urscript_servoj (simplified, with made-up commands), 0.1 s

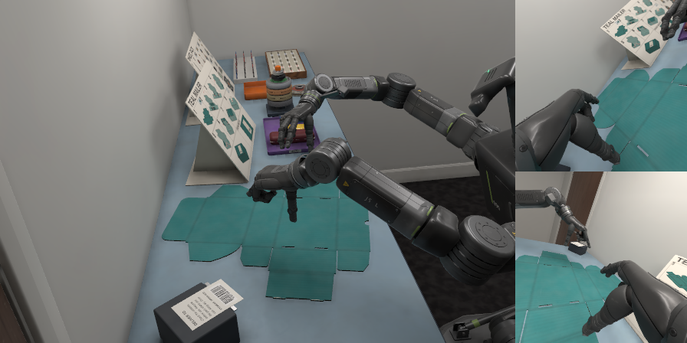R joints -46 124 78 81 146 -46 -28, 634 -203 1019, 14 55 -82, 66 56 49, 96, tips 15 -12 123, 24 105 124, 6 106 125, -10 40 67, -22 39 60. L joints 124 26 -78 59 96 -62 0, 730 97 1031, 21 -19 -96, -77 57 -28, 72, tips 15 12 123, 15 -106 124, 6 -44 75, -10 -40 66, -21 -39 60. Torso joints 110. Base. Camera 747 1003 1617, 1 -88 -48, -100 4 -8
right: servoj([-0.8048, 2.1616, 1.3593, 1.4168, 2.5558, -0.8045, -0.4866])
right: rq_move(0)
right: set_thumb([0.015, -0.012, 0.123])
right: set_index([0.024, 0.105, 0.124])
right: set_middle([0.006, 0.106, 0.125])
right: set_ring([-0.010, 0.040, 0.067])
right: set_little([-0.022, 0.039, 0.060])
left: servoj([2.1634, 0.4564, -1.3540, 1.0366, 1.6678, -1.0735, -0.0065])
left: rq_move(64)
left: set_thumb([0.015, 0.012, 0.123])
left: set_index([0.015, -0.106, 0.124])
left: set_middle([0.006, -0.044, 0.075])
left: set_ring([-0.010, -0.040, 0.066])
left: set_little([-0.021, -0.039, 0.060])
set_torso([0.110])
set_base([0.000, 0.000, 0.0000])

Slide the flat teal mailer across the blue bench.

right: servoj([-0.7670, 2.3439, 1.2644, 1.2992, 2.3664, -0.7757, -0.4587])
right: set_middle([0.005, 0.106, 0.125])
right: set_ring([-0.010, 0.040, 0.066])
right: set_little([-0.021, 0.039, 0.060])
left: servoj([2.0645, 0.4090, -1.2526, 0.7832, 1.7827, -1.0655, -0.3948])
left: rq_move(65)
left: set_middle([0.006, -0.043, 0.075])
set_torso([0.111])
set_base([0.000, 0.000, 0.0001])
